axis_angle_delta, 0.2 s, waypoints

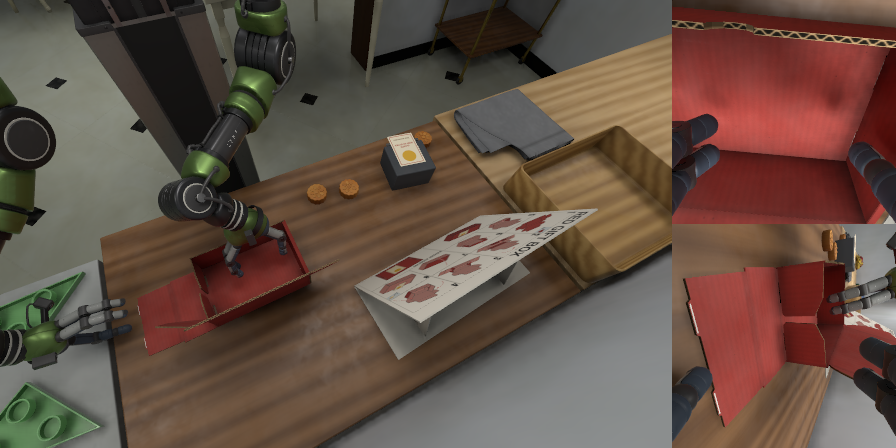R 412 -277 77, -1 92 -40, 0 40 92, 101, tips 0 -60 145, 12 60 147, -12 57 147. L 404 28 76, 25 -2 -97, -1 100 -2, 91, tips 0 55 146, 12 -54 147, -12 -53 147. Base. Camera 700 57 736, -41 23 -88, 43 90 3

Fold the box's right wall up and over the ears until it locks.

right position: -0.1 0.0 -0.4; rotation: -0.87 -0.36 -0.34 0.3; gripper: 9.9; thumb: 0.0 0.1 0.0; index: 0.0 -0.2 0.0; middle: 0.0 0.1 0.0
left position: 0.0 0.5 -4.7; rotation: 0.03 1.00 0.01 2.2; gripper: 9.2; thumb: 0.0 0.1 0.0; index: 0.0 -0.1 0.0; middle: 0.0 -0.1 0.0
base: 0.0 0.0 0.0
